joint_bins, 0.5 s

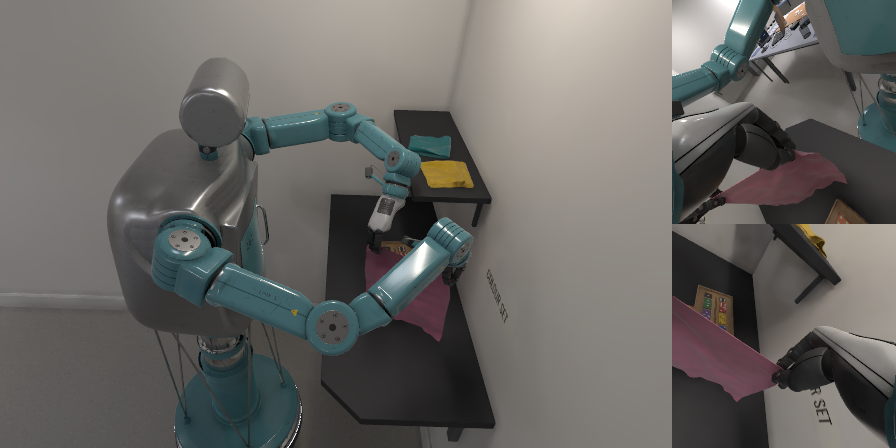R joints 78 21 -51 71 69 -76 -12, 617 -90 259, 0 0 -100, 63 78 0, 0, tips 17 44 124, 22 52 126, 5 40 121. L joints 102 23 -92 86 124 -67 -55, 450 7 270, 0 0 -100, 37 93 0, 0, tips 14 -43 124, 21 -53 125, 5 -52 125. Torso joints 318. Base. Camera 345 -793 961, 0 79 -61, 100 2 3

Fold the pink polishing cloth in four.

108 149 131 153 129 133 127 0 128 128 128 128 128 128 128 128 128 121 116 119 136 118 149 139 2 128 128 128 128 128 128 128 128 128 129 128 128 128
